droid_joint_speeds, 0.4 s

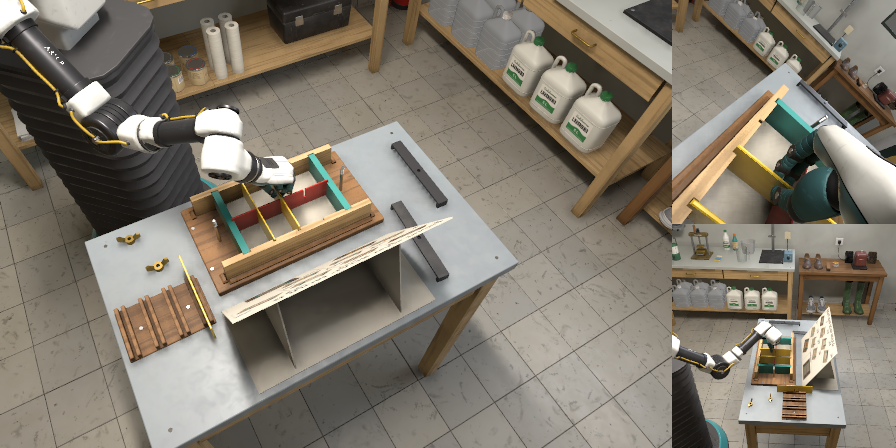R joints 37 10 79 39 -89 -47, 589 -218 80, 4 2 -100, 63 77 4, 0, tips 15 39 124, 23 54 125, 6 52 126, -10 43 56, -22 42 51. Torso joints 391. Base. Camera 878 -853 970, -12 55 -83, 96 27 4

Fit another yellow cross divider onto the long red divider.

[-0.01, 0.00, -0.04, 0.00, 0.04, -0.03, 1.00, 0.000, 0.000, 0.000, 0.000, 0.000, 0.000, 0.000, 0.000, 0.000, 0.000, 0.000, 0.000, 0.000, 0.000, 0.000, 0.000, 0.000, 0.000, 0.000]
